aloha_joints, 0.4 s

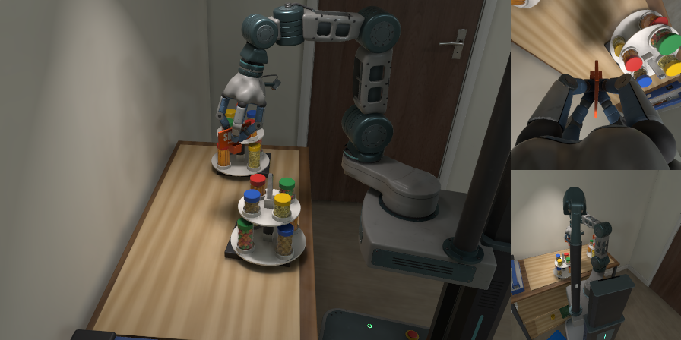R joints 34 -57 -4 100 -13 70 -64, 516 86 286, 18 16 -97, -19 97 12, 4, tips 0 -11 156, 12 0 156, 0 12 156, -11 0 156. Torso joints 579. Base. Camera 200 1084 806, 22 -83 -51, -96 -26 2
[0.589, -1.000, -0.071, 1.748, -0.223, 1.230, -1.115, 0.02, 0.000, -0.011, 0.156, 0.012, 0.000, 0.156, 0.000, 0.012, 0.156, -0.011, 0.000, 0.156, 0.579, 0.000, 0.000, 0.000]

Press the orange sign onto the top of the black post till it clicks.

[0.570, -1.060, -0.117, 1.753, -0.433, 1.284, -1.133, 0.00, 0.000, 0.025, 0.125, -0.038, 0.000, 0.100, 0.000, -0.037, 0.100, 0.038, 0.000, 0.101, 0.579, 0.000, 0.000, 0.001]
